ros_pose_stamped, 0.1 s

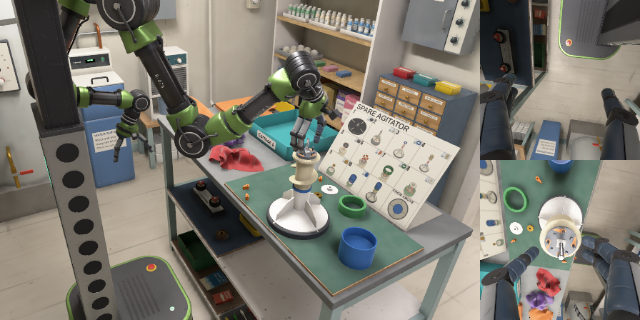R 478 -482 1145, 0 0 -100, -97 -26 0, 66, tips 0 -42 145, 12 41 147, -12 41 147. L 152 220 844, 10 0 -99, -99 0 -10, 126, tips 0 75 145, 12 -74 147, -12 -74 147. Base. Camera -195 -1216 1645, 45 74 -50, 86 -50 3
right_pose: {position: {x: 0.4779, y: -0.4825, z: 1.1448}, orientation: {x: -0.793, y: 0.609, z: -0.001, w: 0.002}}
right_gripper: {position: 0.0657}
right_thumb: {thumb_x: 0.0000, thumb_y: -0.0416, thumb_z: 0.1454}
right_index: {index_x: 0.0115, index_y: 0.0412, index_z: 0.1468}
right_middle: {middle_x: -0.0115, middle_y: 0.0412, middle_z: 0.1467}
left_pose: {position: {x: 0.1524, y: 0.2199, z: 0.8439}, orientation: {x: -0.706, y: 0.706, z: -0.036, w: 0.036}}
left_gripper: {position: 0.1261}
left_thumb: {thumb_x: 0.0000, thumb_y: 0.0752, thumb_z: 0.1454}
left_index: {index_x: 0.0115, index_y: -0.0741, index_z: 0.1465}
left_middle: {middle_x: -0.0115, middle_y: -0.0741, middle_z: 0.1465}
base: {forward: 0.0000, left: 0.0000, turn_left: 0.000}

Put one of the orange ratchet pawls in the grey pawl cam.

right_pose: {position: {x: 0.4784, y: -0.4825, z: 1.1570}, orientation: {x: -0.794, y: 0.609, z: 0.000, w: 0.002}}
right_gripper: {position: 0.0661}
right_thumb: {thumb_x: 0.0000, thumb_y: -0.0410, thumb_z: 0.1454}
right_index: {index_x: 0.0115, index_y: 0.0416, index_z: 0.1468}
right_middle: {middle_x: -0.0115, middle_y: 0.0416, middle_z: 0.1467}
left_pose: {position: {x: 0.1525, y: 0.2199, z: 0.8438}, orientation: {x: -0.706, y: 0.706, z: -0.036, w: 0.037}}
base: {forward: -0.0001, left: 0.0000, turn_left: 0.000}
